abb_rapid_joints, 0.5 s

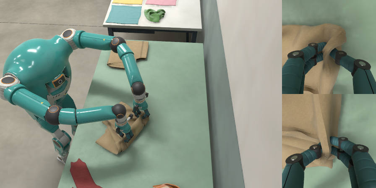R joints 111 29 -80 50 -89 82 -134, 650 -44 857, 8 1 -100, 100 -1 8, 2, tips 0 -12 145, 12 7 146, -12 6 147. L joints 118 41 -103 61 -70 70 42, 647 129 853, 7 0 -100, 100 1 7, 3, tips 0 8 144, 12 -11 147, -12 -13 146. Torso joints 411. Base. Camera 1157 -623 2099, -37 54 -75, 84 54 -3
T_ROB_R: MoveAbsJ [110.6,28.8,-80.1,50.3,-88.8,81.8,-134.2], vmax, fine, tool0;
T_ROB_R: g_MoveTo 1.7;
T_ROB_R: Set_thumb [0.0,-12.4,145.1];
T_ROB_R: Set_index [11.5,6.9,145.7];
T_ROB_R: Set_middle [-11.5,5.9,147.3];
T_ROB_L: MoveAbsJ [118.4,41.1,-103.5,61.1,-70.4,69.9,41.5], vmax, fine, tool0;
T_ROB_L: g_MoveTo 2.9;
T_ROB_L: Set_thumb [0.0,8.3,143.8];
T_ROB_L: Set_index [11.5,-10.5,146.7];
T_ROB_L: Set_middle [-11.5,-12.9,145.8];
Set_torso [410.9];
Set_base [0.0,0.0,0.0];

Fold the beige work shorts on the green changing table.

T_ROB_R: MoveAbsJ [110.1,23.0,-79.9,37.2,-88.4,81.2,-141.8], vmax, fine, tool0;
T_ROB_R: g_MoveTo 0.0;
T_ROB_R: Set_thumb [0.0,16.8,127.8];
T_ROB_R: Set_index [11.5,-13.6,134.6];
T_ROB_R: Set_middle [-11.5,-18.8,133.6];
T_ROB_L: MoveAbsJ [115.8,36.6,-102.7,51.5,-69.6,71.1,36.3], vmax, fine, tool0;
T_ROB_L: g_MoveTo 0.0;
T_ROB_L: Set_thumb [0.0,-17.6,127.4];
T_ROB_L: Set_index [11.5,12.4,134.7];
T_ROB_L: Set_middle [-11.5,7.5,136.4];
